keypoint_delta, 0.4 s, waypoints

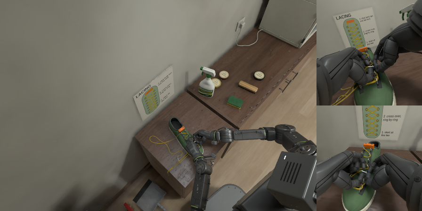R 100 1223 445, -58 74 -33, -56 -7 83, 0, tips 15 32 90, 16 44 92, 5 37 58, -8 34 52, -18 33 47. L 87 1225 441, 7 76 65, 63 47 -62, 3, tips 15 -29 89, 15 -52 91, 6 -37 61, -8 -33 53, -18 -33 49. Base. Camera 1295, -9 86 50, 99 10 0

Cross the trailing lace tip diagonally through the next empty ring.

R496498502512505496506505503t500503499i500496498m500500498r499501498l500501499 L500495493502501500495495506t500505502i500500500m500500501r499499504l500500501 B500500500
